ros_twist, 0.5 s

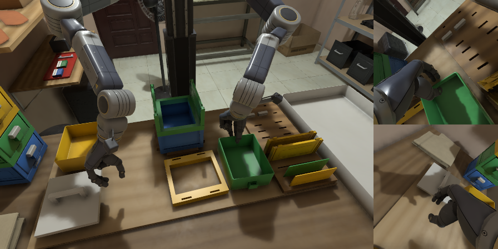R 630 -327 105, 15 22 -97, 8 -98 -20, 34, tips 15 22 124, 24 71 126, 6 71 126, -10 40 66, -21 39 59. L 527 91 71, 29 -1 -96, 96 -4 29, 22, tips 15 -28 125, 24 -66 125, 6 -65 125, -10 -40 66, -21 -40 60. Base. Camera 980 -164 627, -70 12 -70, 19 98 -2

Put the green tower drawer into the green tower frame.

right_twist: {linear: {x: 0.000, y: 0.000, z: 0.000}, angular: {x: 0.00, y: 0.00, z: 0.00}}
right_gripper: {position: 0.034}
right_thumb: {thumb_x: 0.000, thumb_y: 0.000, thumb_z: 0.000}
right_index: {index_x: 0.000, index_y: 0.000, index_z: 0.000}
right_middle: {middle_x: 0.000, middle_y: 0.000, middle_z: 0.000}
right_ring: {ring_x: 0.000, ring_y: 0.000, ring_z: 0.000}
right_little: {little_x: 0.000, little_y: 0.000, little_z: 0.000}
left_twist: {linear: {x: 0.000, y: 0.000, z: 0.000}, angular: {x: 0.00, y: 0.00, z: 0.00}}
left_gripper: {position: 0.008}
left_thumb: {thumb_x: 0.000, thumb_y: -0.017, thumb_z: 0.000}
left_index: {index_x: 0.000, index_y: 0.014, index_z: 0.000}
left_middle: {middle_x: 0.000, middle_y: 0.015, middle_z: 0.000}
left_ring: {ring_x: 0.000, ring_y: 0.000, ring_z: 0.000}
left_little: {little_x: 0.000, little_y: 0.000, little_z: 0.000}
cmd_vel: {linear: {x: 0.000, y: 0.000}, angular: {z: 0.000}}
